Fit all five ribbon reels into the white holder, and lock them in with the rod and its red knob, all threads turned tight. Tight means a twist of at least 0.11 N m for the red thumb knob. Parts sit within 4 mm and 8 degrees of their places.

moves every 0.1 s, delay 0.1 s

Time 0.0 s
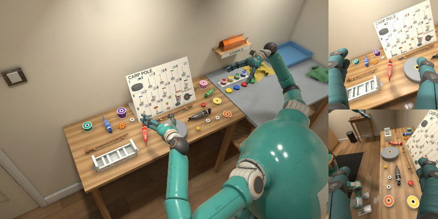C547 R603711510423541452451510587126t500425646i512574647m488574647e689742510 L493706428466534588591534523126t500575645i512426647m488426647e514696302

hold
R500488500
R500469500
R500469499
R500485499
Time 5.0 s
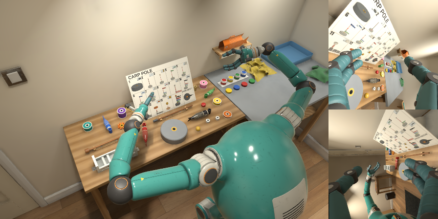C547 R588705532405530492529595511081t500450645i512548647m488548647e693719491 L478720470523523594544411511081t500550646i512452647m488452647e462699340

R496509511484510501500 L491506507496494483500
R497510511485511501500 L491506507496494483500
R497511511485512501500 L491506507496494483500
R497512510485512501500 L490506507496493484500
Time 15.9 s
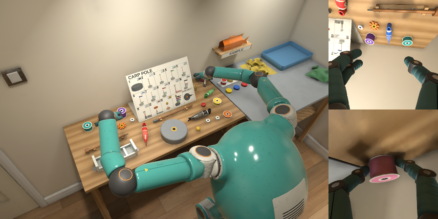C547 R570783590493576564401489503061t500465646i512530649m488557647e634720512 L431731447482576562409512460081t500550646i512452647m488452647e466685340

hold
R500492500
R499481499
R499469497500501502500
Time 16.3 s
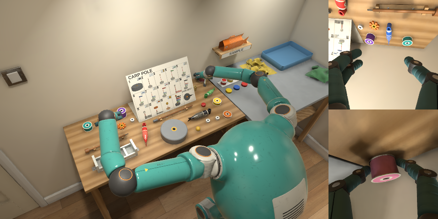C547 R570781590493576564401489503060t500468645i512532649m488557647e635720512 L430731448482576562409512460081t500550646i512452647m488452647e466685340

R498464492498501503500
R498463481495502506500e516478501
R498467469493503509500e523479500
R498473460491504512500e526484499
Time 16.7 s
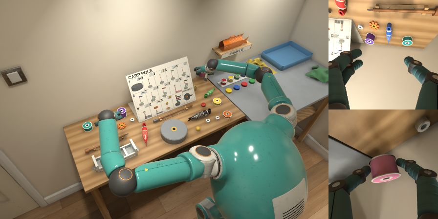C547 R569766584489579561402482506060t500468645i512532649m488557647e639712512 L430730448482576562409512460081t500550646i512452647m488452647e466685340

R497479455489505513500
R495482452488505513500
R491486451488505512500
R485487453487505512500
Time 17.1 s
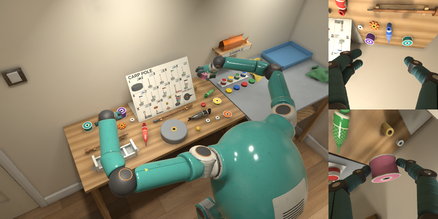C547 R567757564478584549408466517060t500468645i512532649m488557647e650707511 L430731448482576562409512460081t500550646i512452647m488452647e466685340

R480488456487504512500
R474489458487504511500e494497501
R469490461486503509500e487497502
R464490463486503508500
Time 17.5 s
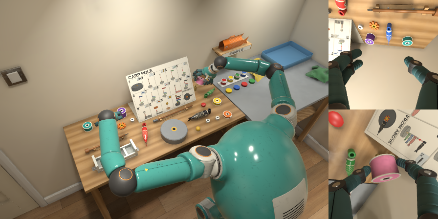C547 R557752544466588534416456531060t500468645i512532649m488557647e652706511 L431731448482576562409512460081t500550646i512452647m488452647e466685340

R463492465486503507500
R463495465486503505500
R462495465485503504500
R462496465485503503500
